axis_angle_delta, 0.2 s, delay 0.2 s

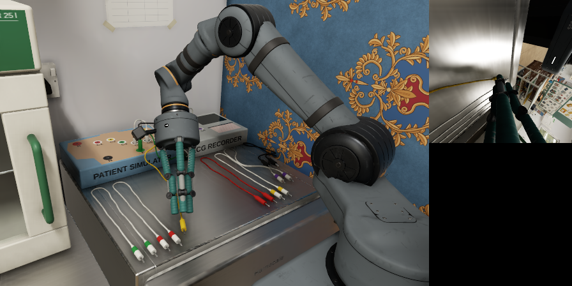R 437 82 38, -60 28 -75, -71 -62 34, 20. Camera -55 392 451, 72 -56 -41, -60 -80 5

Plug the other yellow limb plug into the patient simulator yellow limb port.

position: -0.5 0.2 -1.9; rotation: 0.48 0.88 0.00 3.2
